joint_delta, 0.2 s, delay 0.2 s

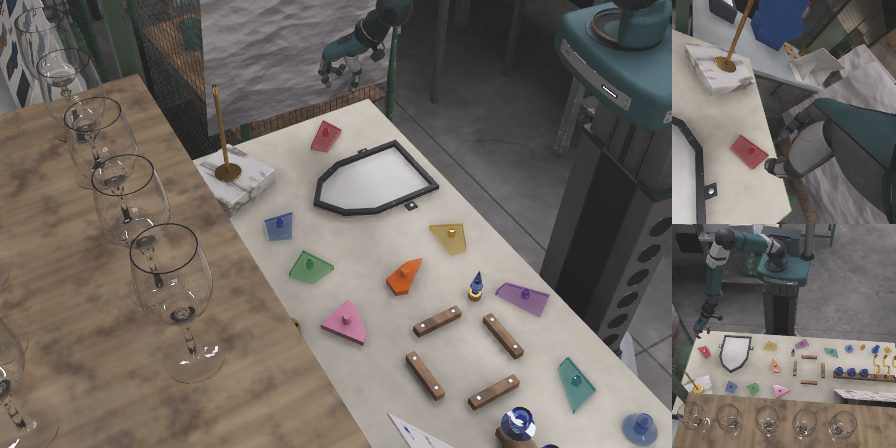R joints 41 51 109 -17 -1, 491 -352 171, 0 -1 -100, 76 -64 0, 25, tips 15 19 124, 15 74 125, 6 44 75. Torso joints 892. Camera 989 911 1151, -24 -64 -73, -93 37 -1

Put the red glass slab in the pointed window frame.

R494616392482371499t500500500i500500500m500500500
